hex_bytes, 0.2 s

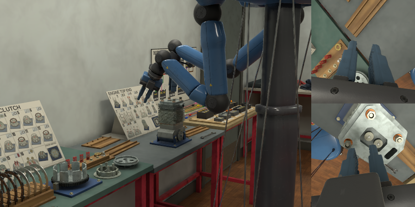R 90 270 2081, -5 100 2, -31 -4 95, 21. L -61 283 1835, -43 85 30, 90 42 9, 22. Base. Camera 1349, 0 17 99, 100 0 0

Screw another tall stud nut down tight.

81778D8327E38092E7C6D800800800800800800C34800800800
